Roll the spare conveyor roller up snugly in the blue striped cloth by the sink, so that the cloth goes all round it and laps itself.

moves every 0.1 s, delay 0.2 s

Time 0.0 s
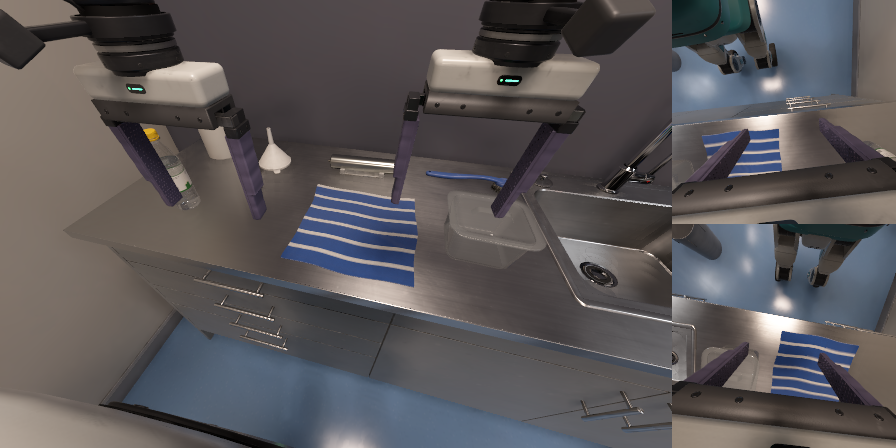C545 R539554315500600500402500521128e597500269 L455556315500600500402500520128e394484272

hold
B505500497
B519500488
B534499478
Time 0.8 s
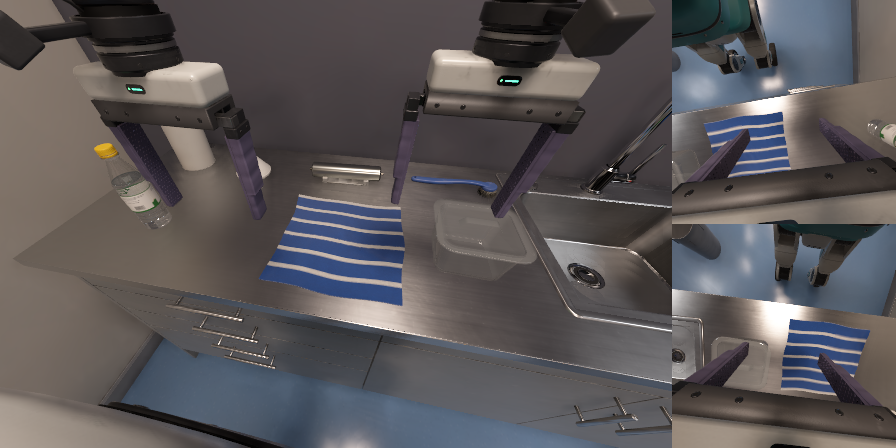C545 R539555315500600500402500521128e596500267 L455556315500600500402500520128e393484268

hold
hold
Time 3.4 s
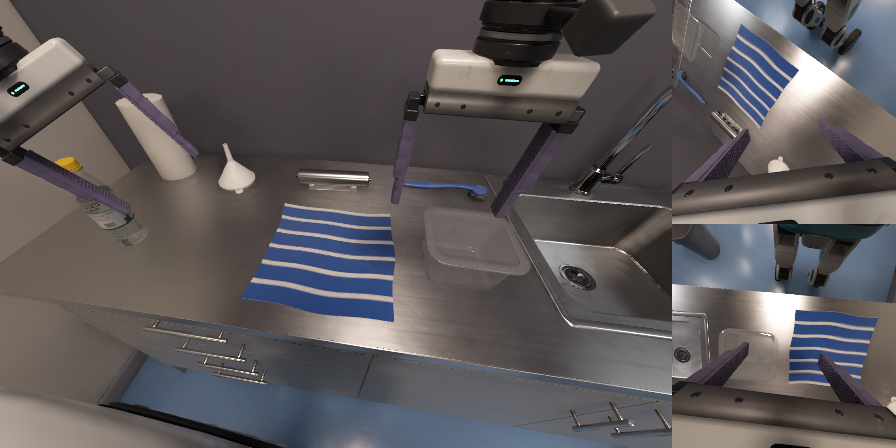C545 R539554315500600500402500521128e597500269 L427556332537590521431542441128e370507252

L506520514493485484500e492538505
L514521514492487484500e495538510
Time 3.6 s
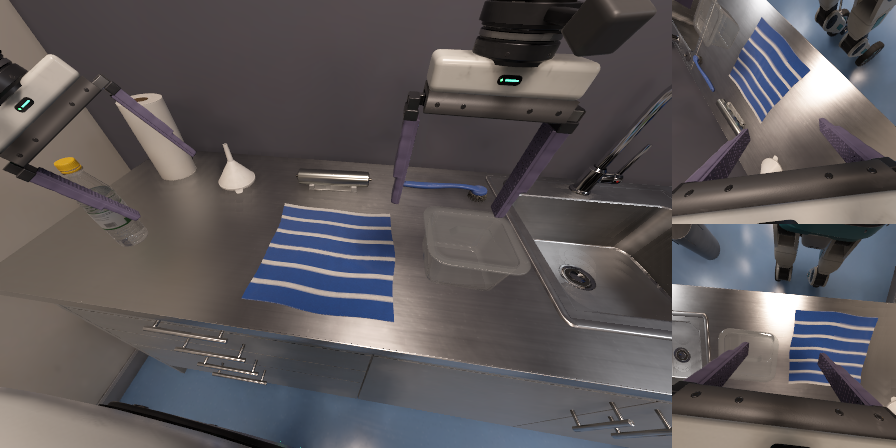C545 R539554315500600500402500521128e597500269 L426560334546586524446548431128e366515251

L523520515491489484500e499536516
L531519515491491485500e503535522
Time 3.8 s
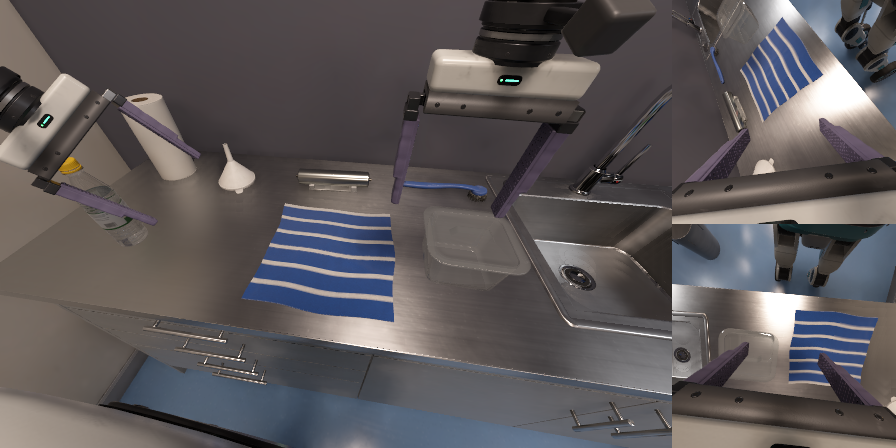C545 R539554315500600500402500521128e597500269 L428564337554581524460550423128e365523252

L538519514490493487500e506534527
L544516513490496489500e510527530
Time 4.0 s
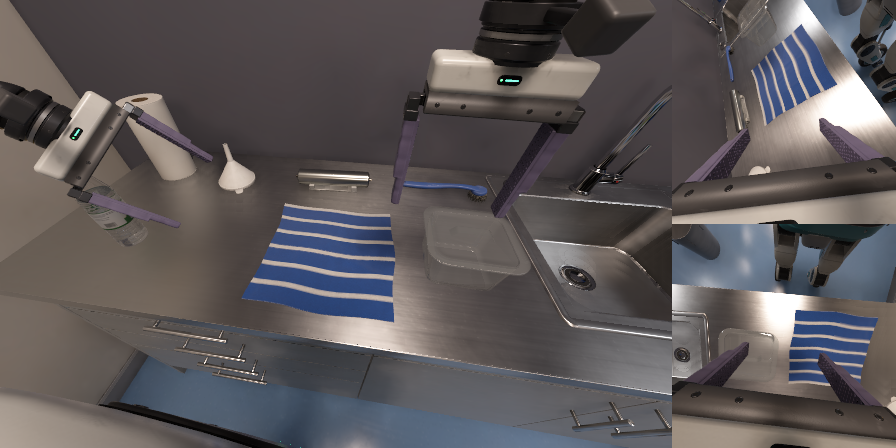C545 R539554315500600500402500521128e597500269 L434569341562575523473548417128e365532256

L550512512491498491500e514519533
L554510509491499493500e517513535
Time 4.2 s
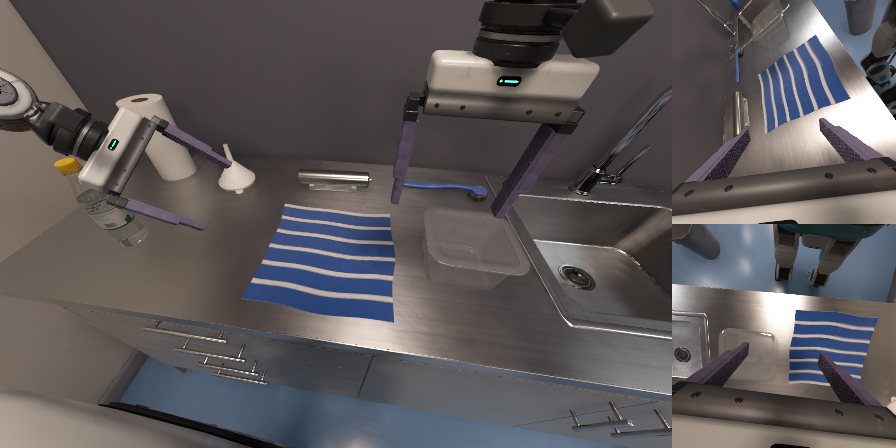C545 R539555315500600500402500521128e597501269 L443573344568571521481544412128e366540261

L556508507491500495500e520508536
L556507504491501498500e522501536
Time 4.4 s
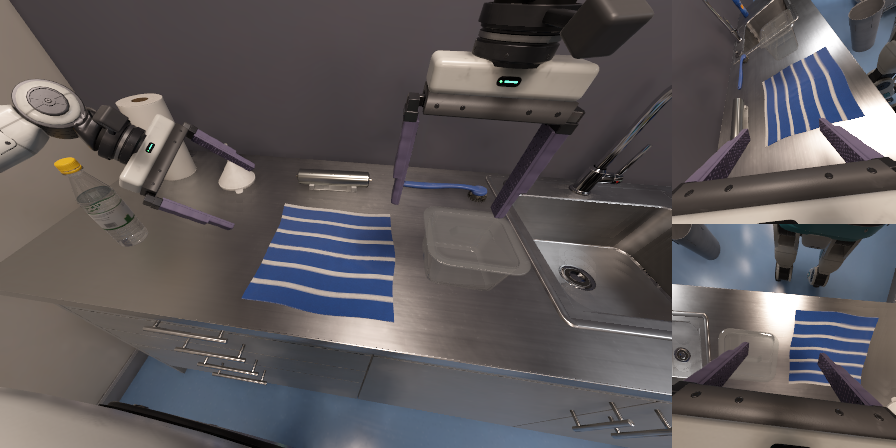C545 R539555315500600500402500521128e597500269 L454575346572567516485538409128e369544269

L555506501493501501500e525496536
L552504500494501504500e527490535
